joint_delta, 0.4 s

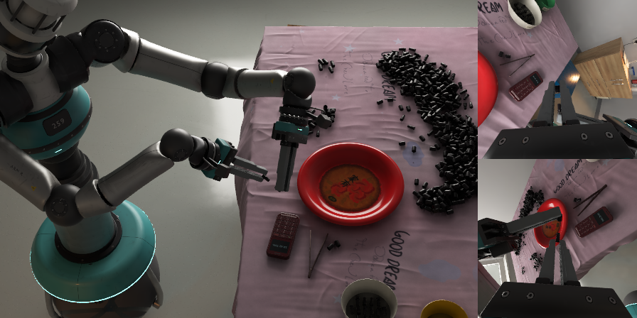R joints 64 -10 -60 77 -133 67 79, 456 279 175, 33 66 -67, 1 -71 -70, 8. L joints 42 43 -1 76 -98 93 15, 518 292 178, 43 -63 -64, 1 -71 70, 9. Torso joints 83. Camera 1311 -388 1510, -53 38 -76, 64 76 -6

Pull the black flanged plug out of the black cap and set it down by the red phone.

R493506494526491510518492 L500500500500500500500491
